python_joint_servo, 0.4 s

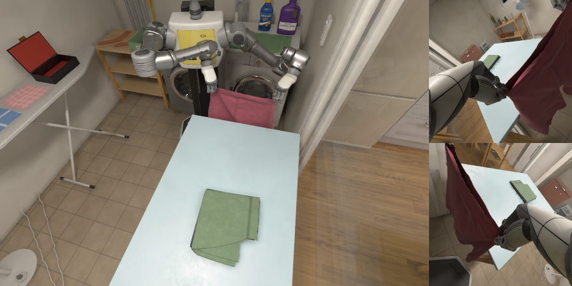R joints 97 19 -73 126 -112 95 -72, 334 93 203, -13 -4 -99, 94 30 -13, 0, tips 17 42 134, 25 55 136, 4 53 136, -12 51 131. L joints -6 51 37 134 88 -92 -13, 426 455 203, 11 -9 -99, -77 63 -14, 0, tips 18 -50 133, 28 -58 137, 5 -47 131, -11 -51 131. Torso joints 694. Base. Camera 1324 158 986, -60 -4 -80, -2 100 -4
right.servo_j([1.691, 0.335, -1.274, 2.195, -1.958, 1.657, -1.260])
right.gripper.move(0.000)
right.move_thumb(0.017, 0.042, 0.134)
right.move_index(0.025, 0.055, 0.136)
right.move_middle(0.004, 0.053, 0.136)
right.move_ring(-0.012, 0.051, 0.131)
left.servo_j([-0.097, 0.883, 0.643, 2.331, 1.528, -1.607, -0.234])
left.gripper.move(0.000)
left.move_thumb(0.018, -0.050, 0.133)
left.move_index(0.028, -0.058, 0.137)
left.move_middle(0.005, -0.047, 0.131)
left.move_ring(-0.011, -0.051, 0.131)
torso.move(0.694)
base.move(0.000, 0.000, 0.000)

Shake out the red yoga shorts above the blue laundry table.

right.servo_j([1.671, 0.392, -1.289, 2.172, -1.978, 1.616, -1.331])
right.move_thumb(0.022, 0.078, 0.116)
right.move_index(0.020, 0.033, 0.126)
right.move_middle(0.006, 0.040, 0.129)
right.move_ring(-0.012, 0.052, 0.131)
left.servo_j([-0.044, 0.888, 0.573, 2.295, 1.487, -1.579, -0.232])
left.move_thumb(0.022, -0.081, 0.116)
left.move_index(0.019, -0.031, 0.125)
left.move_middle(0.005, -0.045, 0.130)
left.move_ring(-0.011, -0.052, 0.131)
